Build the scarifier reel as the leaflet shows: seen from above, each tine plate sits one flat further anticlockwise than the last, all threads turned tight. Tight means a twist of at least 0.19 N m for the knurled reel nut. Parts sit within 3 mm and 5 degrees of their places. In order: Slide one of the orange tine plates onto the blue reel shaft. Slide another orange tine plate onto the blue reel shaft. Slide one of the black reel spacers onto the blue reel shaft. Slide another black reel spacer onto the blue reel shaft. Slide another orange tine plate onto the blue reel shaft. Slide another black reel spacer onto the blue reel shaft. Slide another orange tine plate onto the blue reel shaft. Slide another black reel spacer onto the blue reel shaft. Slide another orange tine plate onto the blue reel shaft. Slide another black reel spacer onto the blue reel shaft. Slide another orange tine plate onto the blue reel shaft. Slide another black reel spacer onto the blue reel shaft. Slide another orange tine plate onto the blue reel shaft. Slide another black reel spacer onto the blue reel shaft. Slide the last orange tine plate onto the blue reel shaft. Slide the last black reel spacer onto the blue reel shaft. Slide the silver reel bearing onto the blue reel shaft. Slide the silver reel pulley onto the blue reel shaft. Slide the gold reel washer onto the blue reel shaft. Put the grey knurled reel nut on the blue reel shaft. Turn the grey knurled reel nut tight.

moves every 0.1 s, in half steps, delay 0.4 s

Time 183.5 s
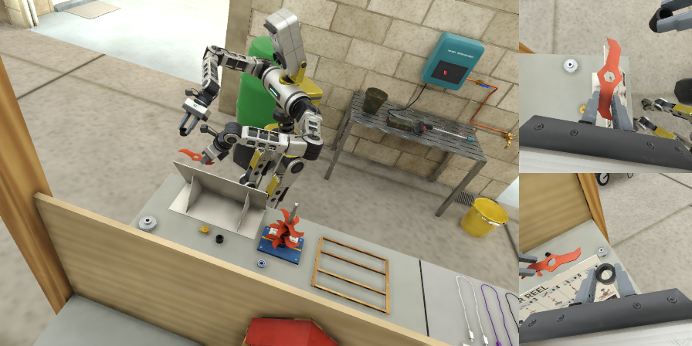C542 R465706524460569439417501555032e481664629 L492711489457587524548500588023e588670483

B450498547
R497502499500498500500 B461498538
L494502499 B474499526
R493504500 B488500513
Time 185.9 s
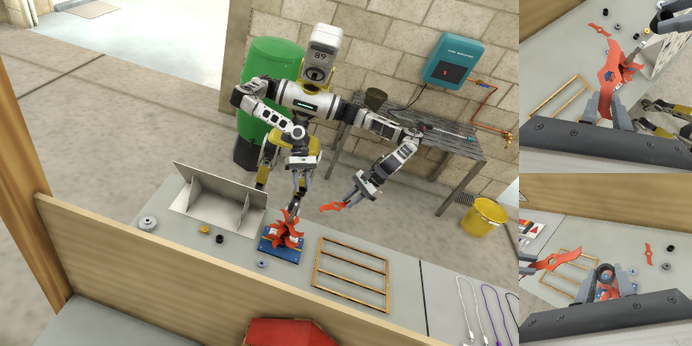C542 R584706457517568429403500476032e517664540 L628711454453587484468500595023e697670520

R500526504
R501538506
R501546506
R500540504
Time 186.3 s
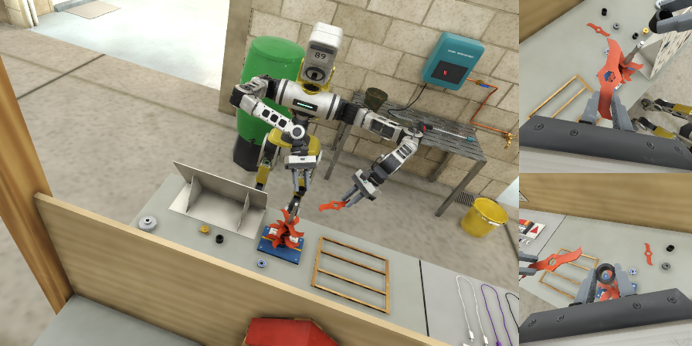C542 R583706458517568429403500476032e516664541 L627711454453587484469500595023e697670520

R499524503
R501512502
hold
R500500500
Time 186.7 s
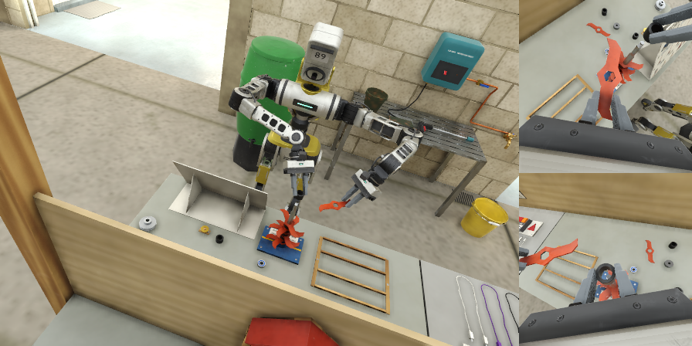C542 R584714459517568429403500476032e516668540 L627711454453587484469500595023e697670520

hold
hold
R500510496
R501526490
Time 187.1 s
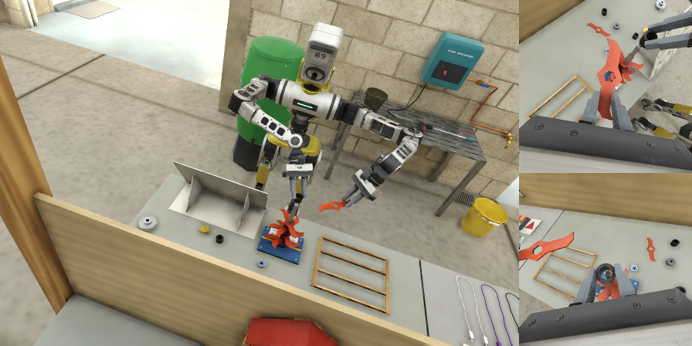C542 R584717459517568429403500476032e516670540 L627711454453587484469500595023e697670520

R500548493
R501564497
R500566500e504534495
R500562500e505528497
R500564500
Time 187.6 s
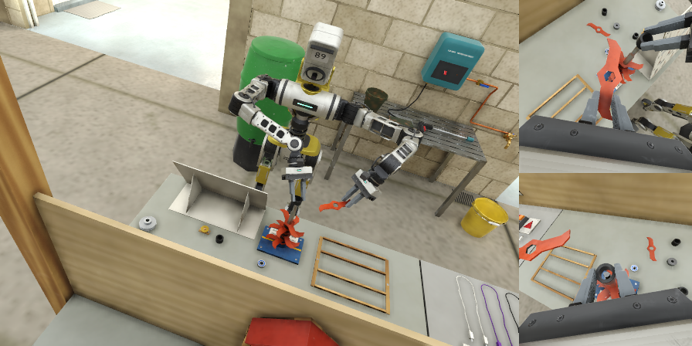C542 R584721458517568429403500476032e516672539 L627711454453587484469500595023e697670520

R500568500
R500560500
R499550503
R501534502
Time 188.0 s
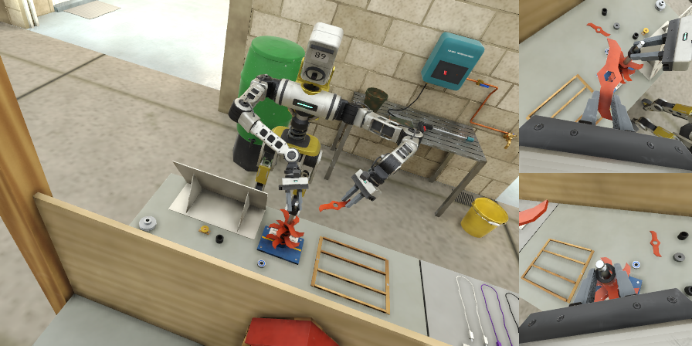C542 R584736458517568429403500476032e517679538 L627711454453587484469500595023e697670520

R500520500
R500510500
hold
hold
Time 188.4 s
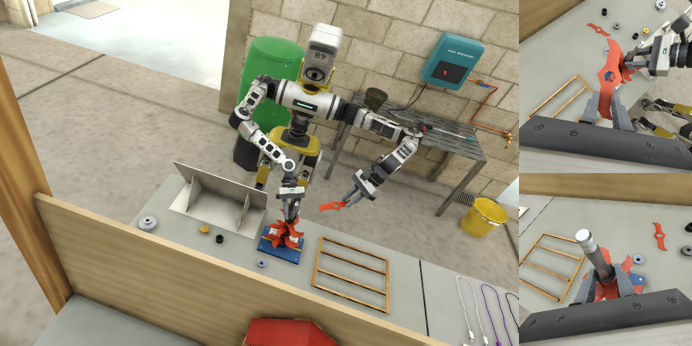C542 R584748458517568429403500476032e519688538 L627711454453587484469500595023e697670520

hold
R500498500500500500528
hold
hold
hold
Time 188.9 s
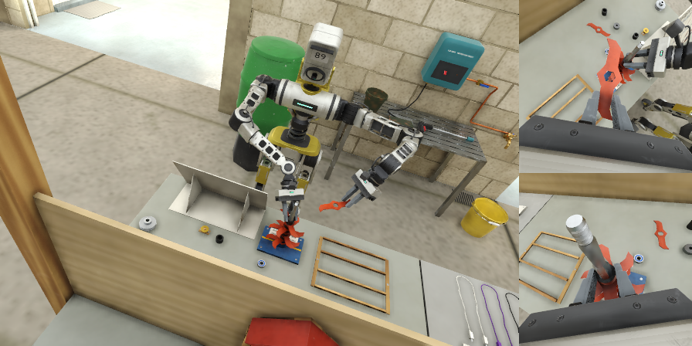C542 R584750458517568429403500476032e519690538 L627711454453587484469500595023e697670520

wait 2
R496490509 L487500501500506500500
R494476520e482480504 L472502501500514500500
R489458535e472466508 L453506501500524500500
R488444548e461458513 L440508502500532500500
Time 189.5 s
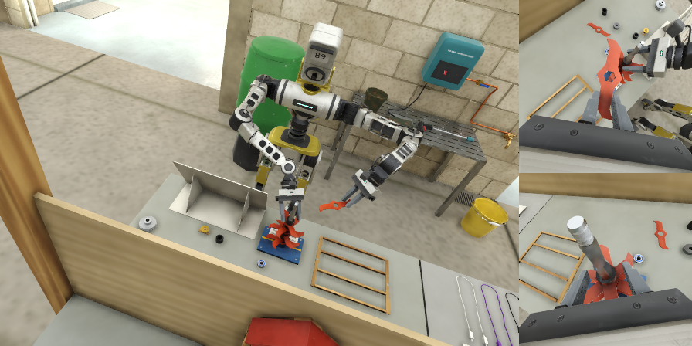C542 R584750458517568429403500476060e519690538 L627711454453587484469500595023e697670520

R486436553 L433508502498536501500
R485438559 L431508503498536501500
R484436562 L431506503500536500500
R483438563 L433508502500536500500
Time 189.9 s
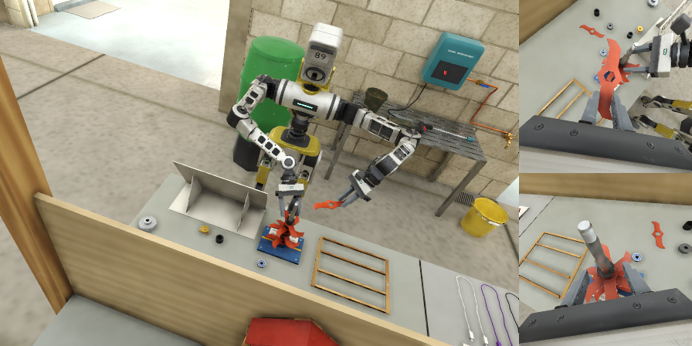C542 R583745463517568429403500476060e515685539 L621712454451587490479500598023e693670516

R486448556e472458523 L437512502498532501500
R489458547 L447516502498526501500
R491472534 L467522504500516500500
R495484522 L483524503
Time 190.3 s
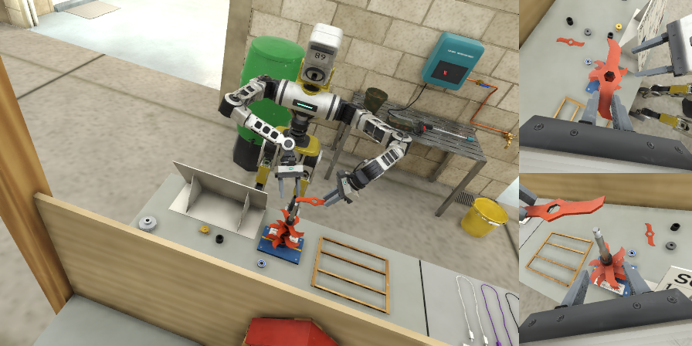C542 R579731475517568429403500476060e506677544 L606713455450587503507500600023e679672509

R499492510 L495516503
L499506503501500502500
R500500500 L500500500
hold
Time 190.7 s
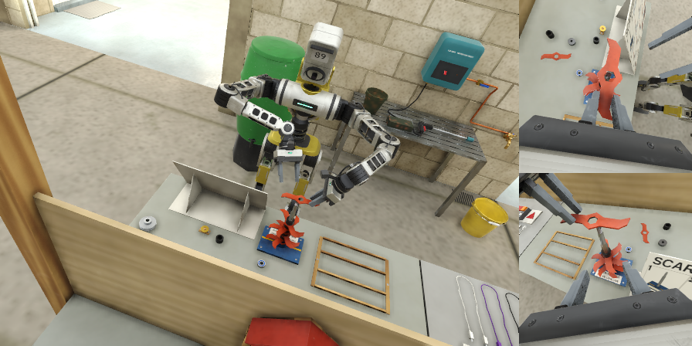C542 R577721486517568429403500476060e500670548 L595717456452587513526500596023e667674504

hold
hold
L496512498500502500500
L493528497500504500500
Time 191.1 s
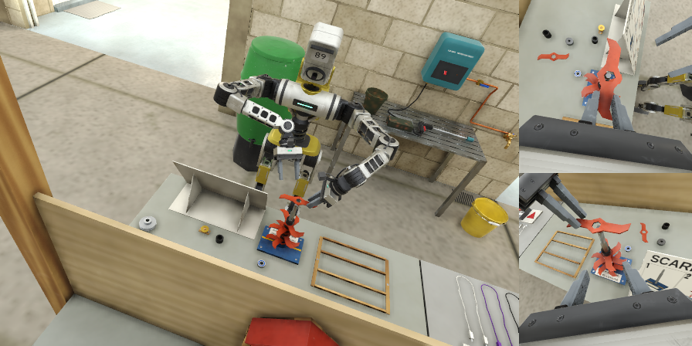C542 R577720487517568429403500476060e500669549 L594719456452586514527500596023e667675504

L496548498
L499560498
L500556500
L500546500
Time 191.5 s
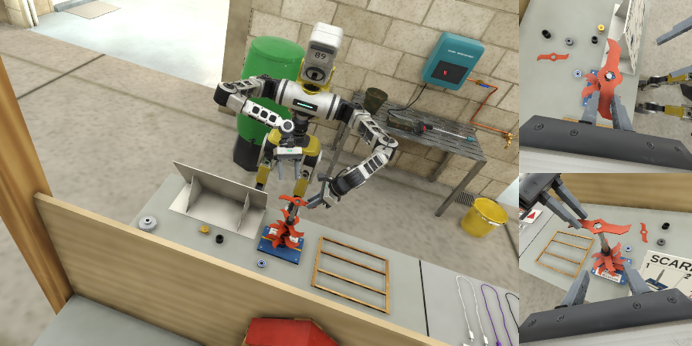C542 R576720487517568429403500476060e500669549 L593721456452586514528500596023e666675504

L500542500
L500544500
L500546500
L500546500
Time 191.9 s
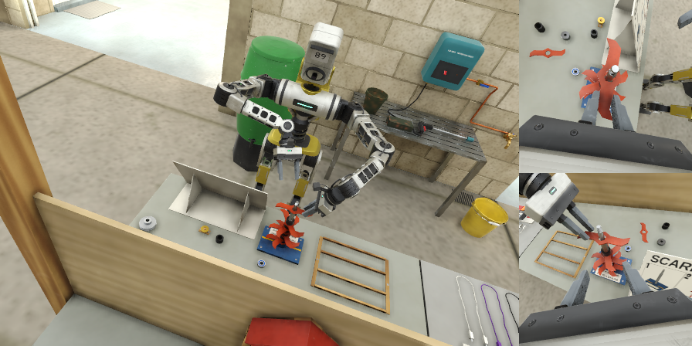C542 R576720487517568429403500476060e500669549 L593733456452587515528500596023e665681503

L500536500e494510499
L500522500
L500508500
hold
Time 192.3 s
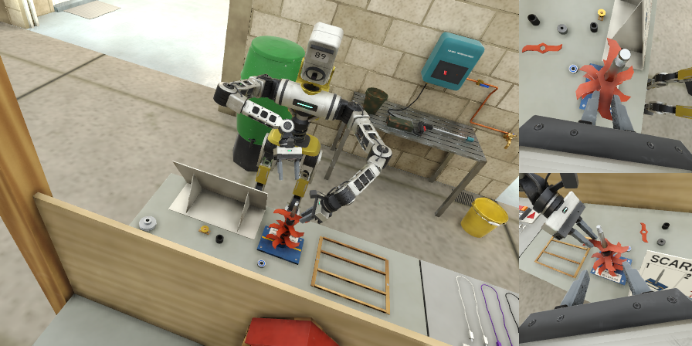C542 R576720487517568429403500476060e500669549 L593743456452587515529500596023e665686503

hold
L500502500500500500538
hold
hold
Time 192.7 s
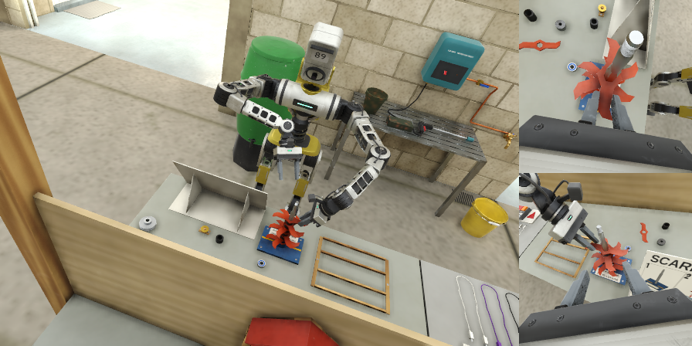C542 R576720487517568429403500476060e500669549 L593747456452586514528500596023e664687503

hold
hold
hold
R482498504500504500500 L518494496
R458496512500510500500 L532486491
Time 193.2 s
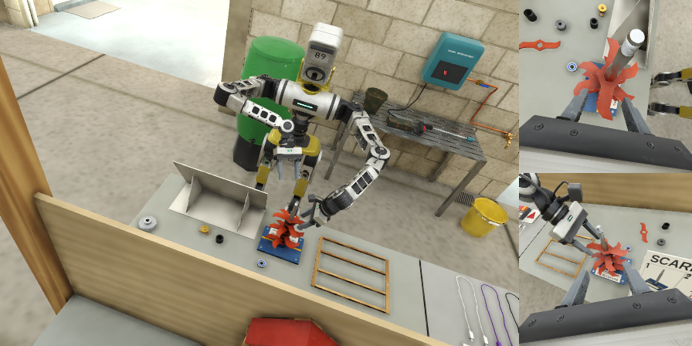C542 R576720487517568429403500476060e500669549 L593748456452586514528500596061e664688503

R433492521500518500500 L522478493
R411492528500524500500e452492547 L500474500
R399492531500528500500e445494556 L482482504
R397492532500528500500e448496561 L472494508
R397492532500528500500e452498566 L480500506
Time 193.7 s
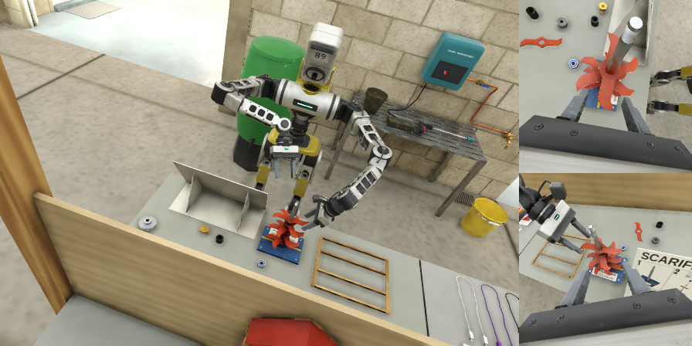C542 R570719489514568428402500481060e497669551 L597746455452586514528500596061e666687504

R397492532500528500500e452502570 L492500503
R398492533501526502500e456506573
R398492533501526502500e463510573
R397492532500528500500e466510578
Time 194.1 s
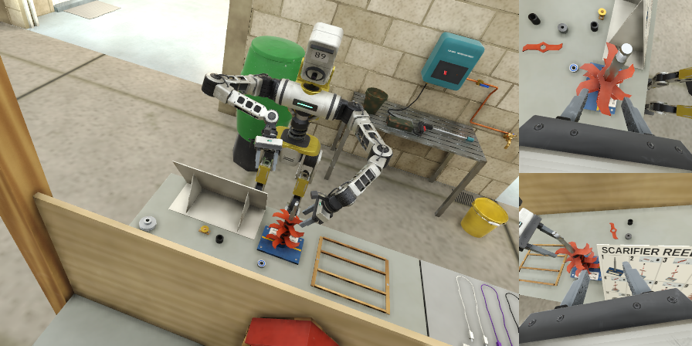C542 R548718496499568427400500502060e485668563 L593743456452586514529500596061e665685503

R397490532500528500500e472510579
R398492533500528500500e478510578
R400492532500528500500e481514576
R397490532501528502500
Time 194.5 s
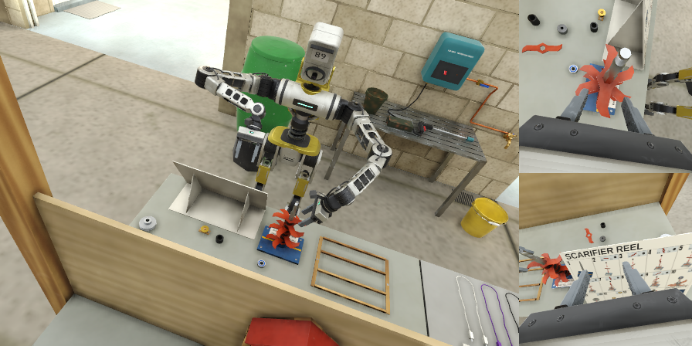C542 R526716504484568429403500522060e475669580 L593743456452586514528500596061e665685503

R397490532501528502500
R398492533500528500500
R398492533500528500500
R398492533500528500500
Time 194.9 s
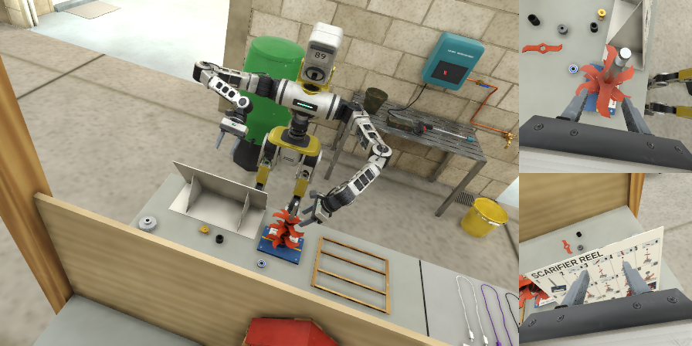C542 R503714511469568434410501543060e470672598 L593742456452586514528500596061e665685503

R397492532500528500500
R397490532500526500500
R398490533501526502500
R398490533501528502500
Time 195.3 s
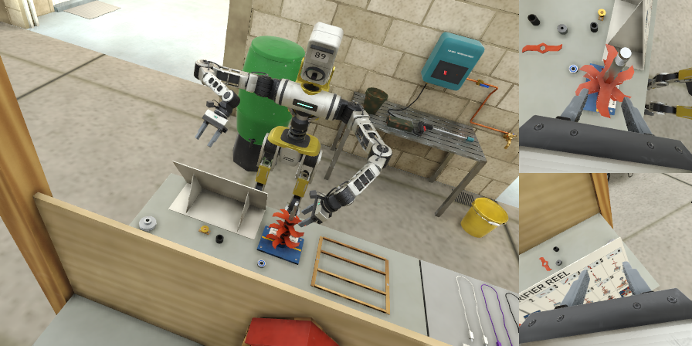C542 R480712519456568442421500561060e469677612 L593743456452586514528500596061e665685503

R398492533500528500500
R400492532500528500500
R398490533500528500500
R398490533498528501500
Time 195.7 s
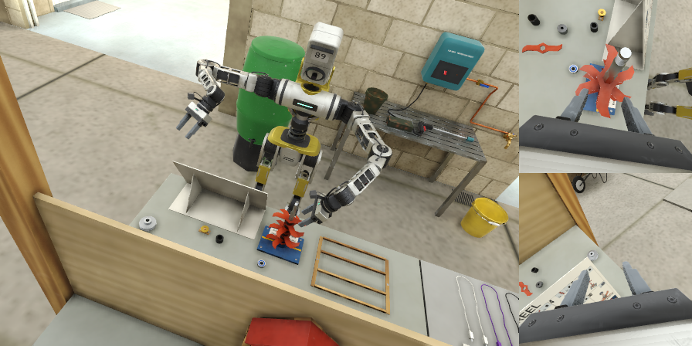C542 R457710527445568452435500576060e470680622 L593743456452586514528500596061e665685503

R403490533498526501500
R410492530501524502500
R422494526501522502500
R442494517500516500500
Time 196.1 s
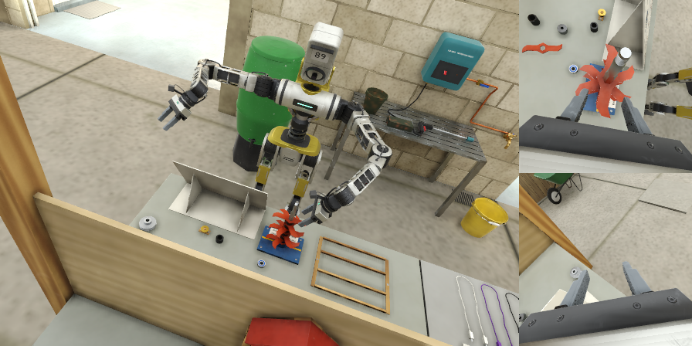C542 R434708534436569465452500588060e471681624 L593743456452586514528500596061e665685503

R465496512500510500500
R484498505
hold
R500500500
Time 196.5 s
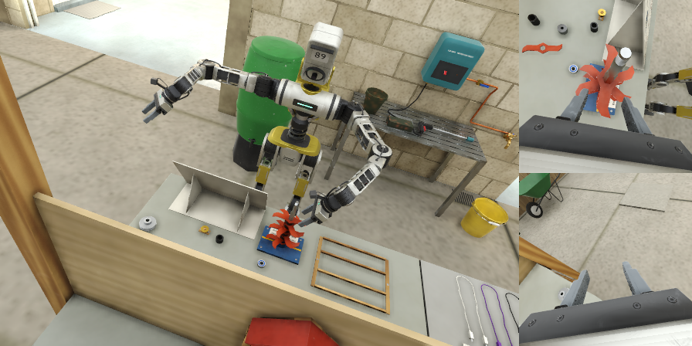C542 R416706541431568477469500595060e471680623 L593743456452586514528500596061e665685503

hold
hold
hold
B500500501
B501500506
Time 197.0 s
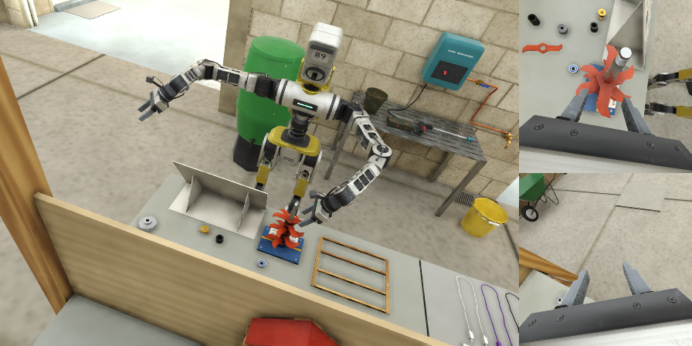C542 R412706542430568479471500596060e470680622 L593743456452586514528500596061e665685503

B502500512
B504500519
B505500526
R501500497 L502500499 B506500532
B507500537
B508501543
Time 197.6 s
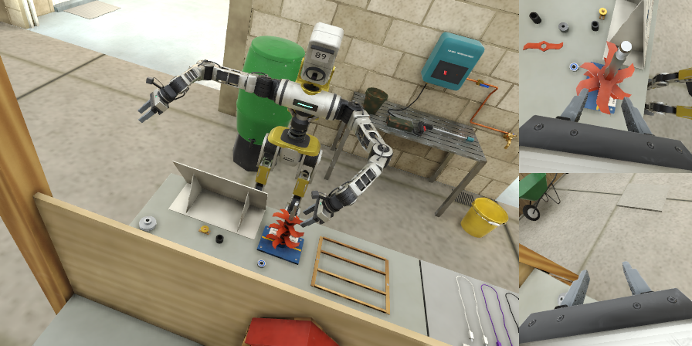C542 R413706538431568478470500595060e470680619 L596742455452586513527500596061e667685504

R501500497 B510501549
L503502501 B511500554
B511500558
B512501563
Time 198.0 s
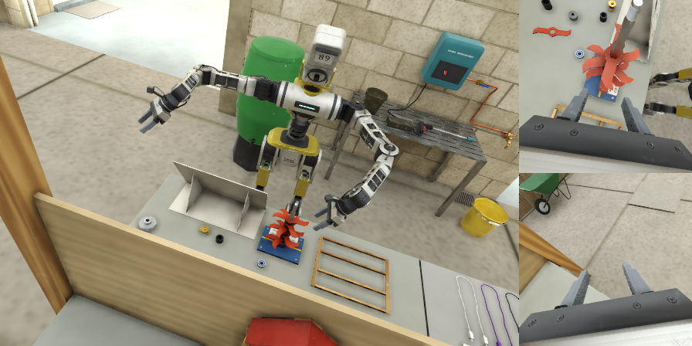C542 R420706518433568471461500592060e468680604 L609742453450586509517500598061e675685508

B513501567
L502500499 B514501571
R502500499 B514501574
B514501577
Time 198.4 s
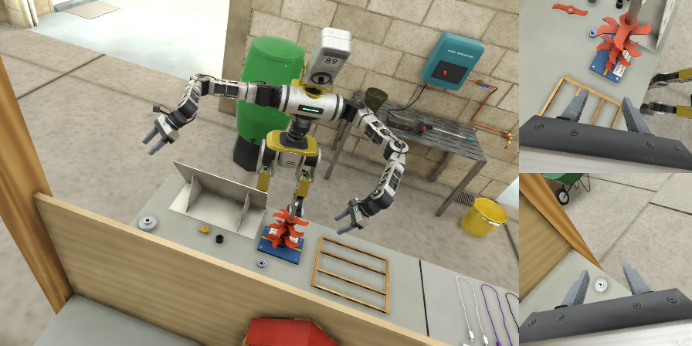C542 R436706484439568461446500584060e469680577 L633743452450586500501500600061e689685518

B515501579
B516501580
B516501582
L501500502 B516501583
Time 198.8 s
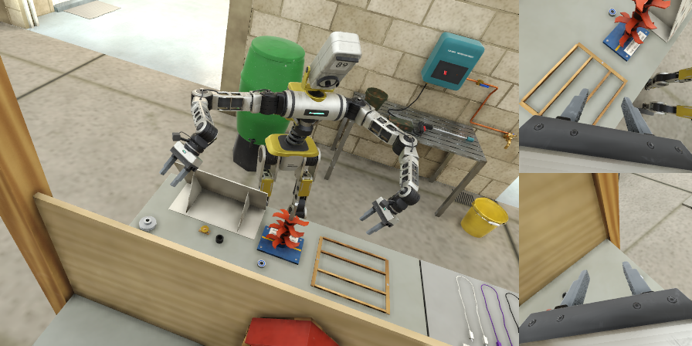C542 R465706446449568448429500571060e477680543 L664743457451586490479500598061e705685533

L501500502 B516502583
B516502582
B516501581
B515501580
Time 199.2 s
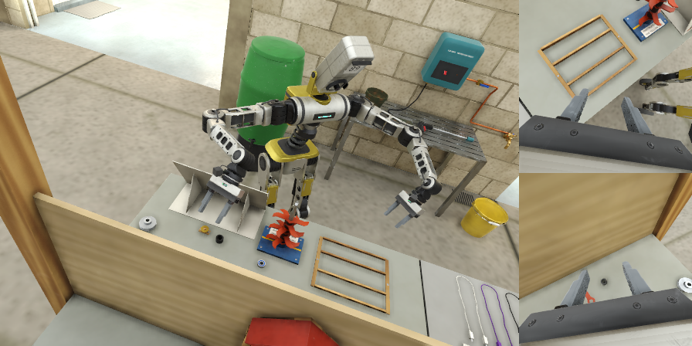C542 R507706410463569437414500551060e495680508 L698743470455586478456500590061e718685554

R500500500 B515501579
B514501577
B514501573
B514501570
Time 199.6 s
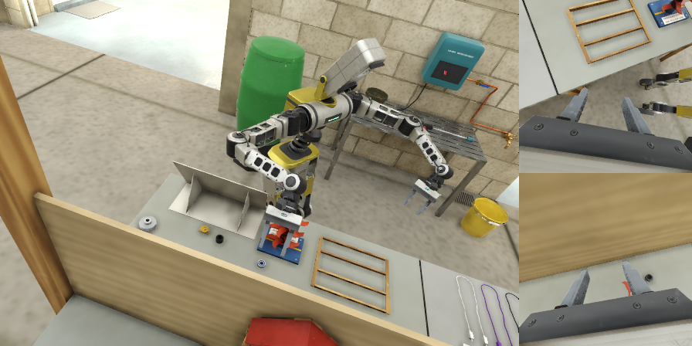C542 R559706386480568430404500527060e522680477 L728743493462586467434500575061e726685579

B513501566
B512501562
R498498501 B511500558
B510500553
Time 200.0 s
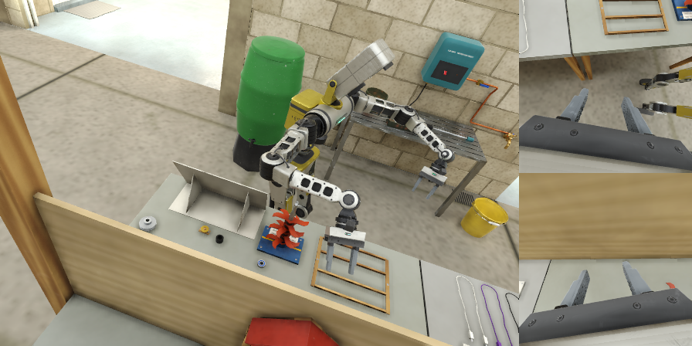C542 R610706376497568427400500504060e553680456 L749743520471586459418500558061e727685603

R497500499 L499500498 B509500548
B508501542
B507501537
B506500531
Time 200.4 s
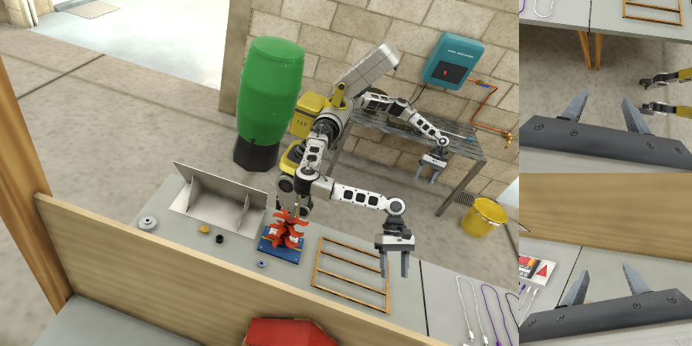C542 R654706377511568428401500484060e582680444 L762743545479586454409500541061e724685622

R497500499 L499500498 B505500524
B503500518
R496500498 L501500497 B502500511
B501500505
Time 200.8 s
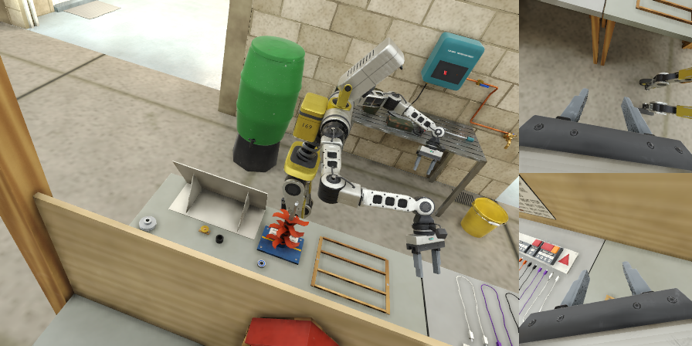C542 R683706382521568430404500471060e603680440 L768743563486586452404500528061e720685635

B496500501
B487500501
B477500503
B466500504
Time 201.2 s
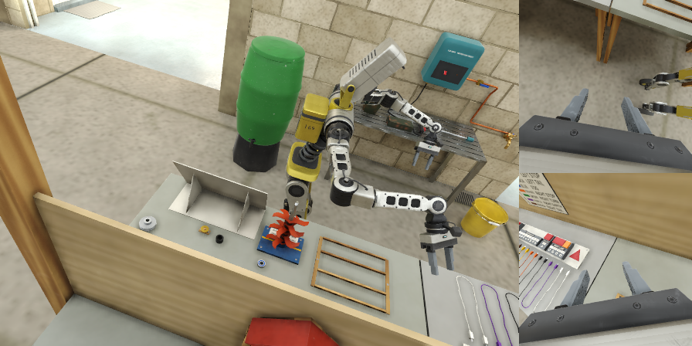C542 R695706386525568432406500465060e611680438 L769743572489586451403500522061e717685640

B457500505
B450499506
B444499506
B438500507
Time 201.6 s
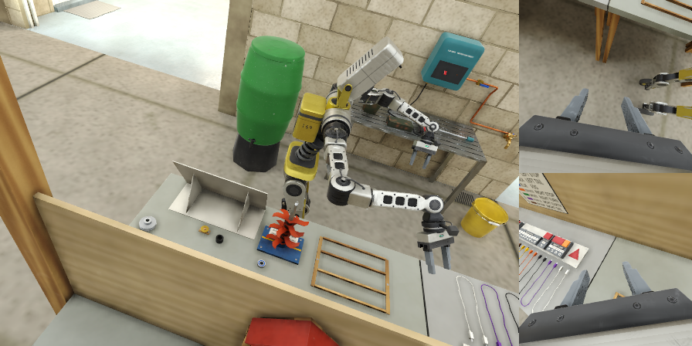C542 R691706387525568432406500465060e607680440 L764743573489586451402500522061e712685642

B435500507
L498498501 B435499507
R500500500 B435499507
B437500507
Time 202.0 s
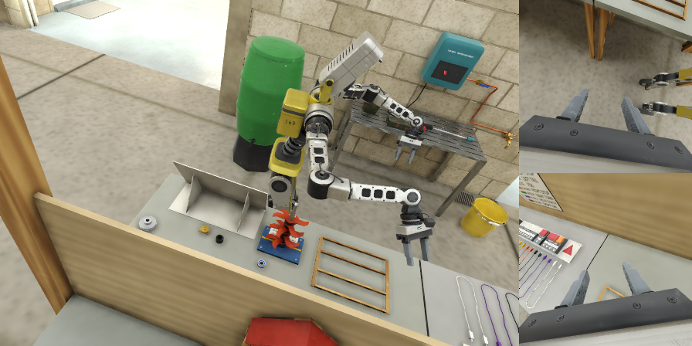C542 R673706393527568432407500463060e588680444 L743743580490586451402500520061e690685648

B441500507
B447500506
B454500505
B462500505
